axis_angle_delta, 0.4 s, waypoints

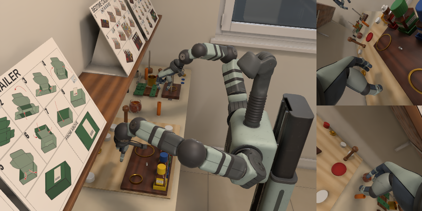R 451 -277 232, 0 1 -100, 99 -13 0, 15, tips 13 20 104, 13 58 105, 5 37 62, -8 34 55. L 565 121 109, 14 4 -99, -17 98 2, 52, tips 13 -7 104, 20 -72 106, 5 -71 105, -9 -34 55. Base. Camera 321 1165 977, 9 -86 -51, -99 -14 6

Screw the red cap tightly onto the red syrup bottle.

right position: 0.0 -0.1 0.0; rotation: 0.99 -0.16 0.04 0.1; gripper: 1.5; thumb: 0.0 0.0 0.0; index: 0.0 0.0 0.0; middle: 0.0 0.0 0.0; ring: 0.0 0.0 0.0
left position: 14.9 -5.2 -4.9; rotation: 0.05 -0.31 0.95 20.7; gripper: 5.2; thumb: 0.0 0.0 0.0; index: 0.0 0.0 0.0; middle: 0.1 0.0 0.0; ring: 0.0 0.0 0.0
base: 0.0 0.0 0.0
